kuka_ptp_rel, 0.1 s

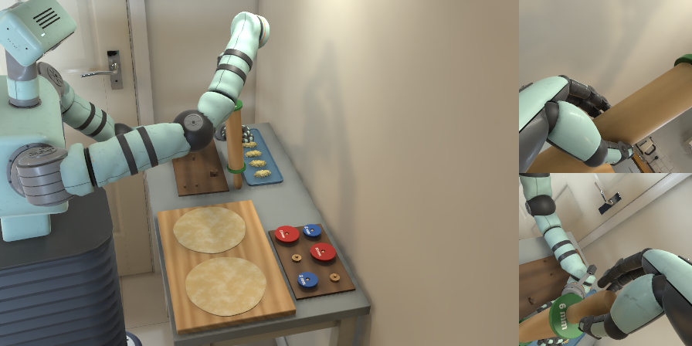R joints 101 21 -37 54 135 -114 -9, 527 58 350, 9 3 -100, -23 97 1, 39, tips 13 14 105, 18 65 105, 3 65 106. L joints 40 17 -5 69 144 -78 32, 547 69 179, -42 -87 26, -91 42 -7, 39, tips 15 -13 105, 18 -64 105, 3 -64 106. Torso joints 261. Base. Camera 140 -1233 979, 29 78 -56, 94 -33 3

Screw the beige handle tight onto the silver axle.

R: PTP_REL {A1 2.45, A2 -2.26, A3 0.31, A4 -6.89, A5 3.46, A6 -5.31, A7 -4.14}
R: GRIP(38.8)
L: GRIP(23.8)
